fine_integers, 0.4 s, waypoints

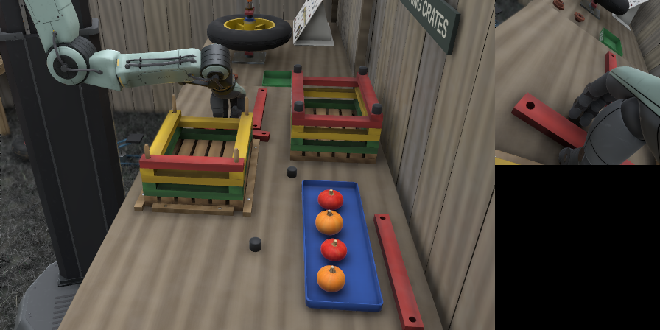R 80 440 874, 0 -1 -100, -87 49 0, 44, tips 19 24 148, 31 88 150, 8 88 150, -14 48 79. Base. Camera 1282 199 1483, -83 21 -52, 25 97 0
8010,44011,87380,15776,-27123,96,4449,1941,2430,14828,3117,8779,14998,840,8800,14954,-1358,4845,7946,0,0,0

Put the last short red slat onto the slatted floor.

8025,44073,86912,15795,-27138,71,4418,1957,2513,14827,3112,8781,14921,837,8808,14950,-1360,4829,7928,1,0,-11
